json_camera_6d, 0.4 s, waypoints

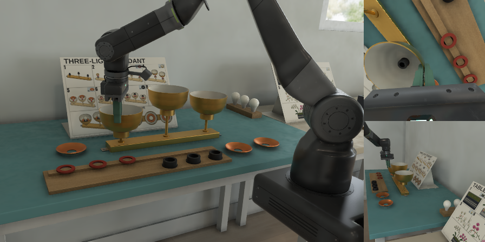R -193 -8 1002, -5 92 40, -4 40 -92, 2. Base. Camera 416, 6 -96 -29
{"arm": {"position": [-0.193, -0.008, 1.002], "rotation": [0.998, 0.064, -0.011, -0.036, 0.398, -0.917], "gripper": 0.002}, "base": [0.000, 0.000, 0.000]}

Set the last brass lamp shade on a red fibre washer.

{"arm": {"position": [-0.193, -0.010, 1.002], "rotation": [0.998, 0.060, -0.013, -0.037, 0.402, -0.915], "gripper": 0.017}, "base": [0.000, 0.000, -0.001]}
